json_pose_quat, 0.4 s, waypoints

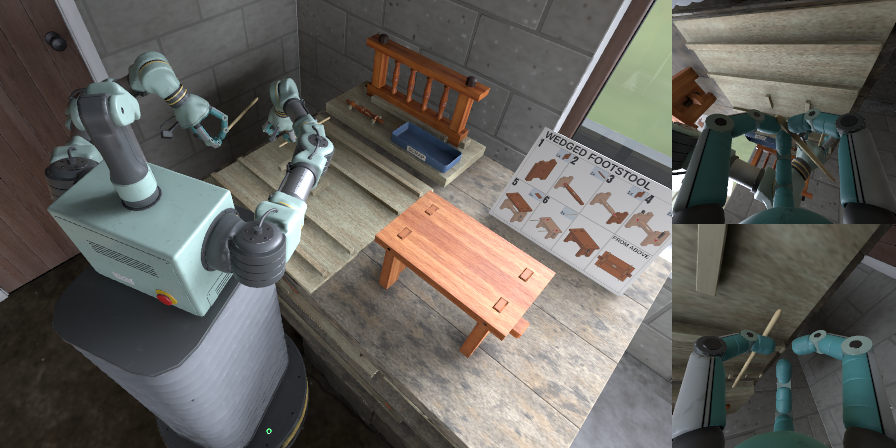R 680 93 877, 30 27 -91, 36 86 37, 22, tips 0 -19 133, 16 9 133, -17 10 133. L 404 128 1038, 18 -46 -87, -2 88 -47, 8, tips 0 13 132, 10 -6 132, -10 -6 132. Base. Camera -303 -501 1790, 58 23 -78, 39 -92 2
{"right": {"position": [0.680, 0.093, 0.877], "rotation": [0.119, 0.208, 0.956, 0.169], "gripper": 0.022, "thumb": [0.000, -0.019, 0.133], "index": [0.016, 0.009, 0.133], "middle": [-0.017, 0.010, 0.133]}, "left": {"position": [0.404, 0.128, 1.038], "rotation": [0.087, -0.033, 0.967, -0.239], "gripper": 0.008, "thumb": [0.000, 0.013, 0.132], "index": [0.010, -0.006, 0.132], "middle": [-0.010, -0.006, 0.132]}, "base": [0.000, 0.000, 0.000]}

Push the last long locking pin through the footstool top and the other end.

{"right": {"position": [0.681, 0.095, 0.875], "rotation": [0.121, 0.209, 0.955, 0.171], "thumb": [0.000, -0.019, 0.132], "index": [0.016, 0.010, 0.133]}, "left": {"position": [0.404, 0.127, 1.038], "gripper": 0.000, "thumb": [0.000, 0.009, 0.130], "index": [0.010, -0.004, 0.131], "middle": [-0.010, -0.003, 0.131]}}
